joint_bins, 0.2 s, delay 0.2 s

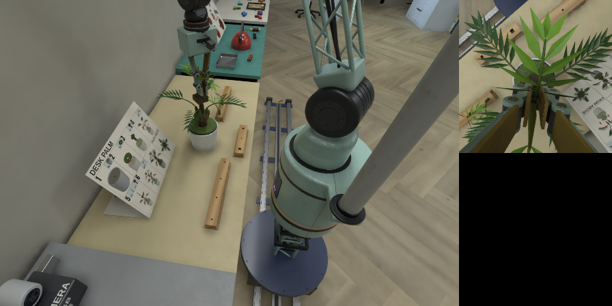R joints 31 23 131 0 27 15, 487 -269 1059, -2 1 -100, 72 69 0, 11. Torso joints 193. Base. Camera 251 574 1583, 9 -68 -72, -99 -15 2

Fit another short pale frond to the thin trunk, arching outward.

128 129 128 128 126 128 0 128 128 128 128
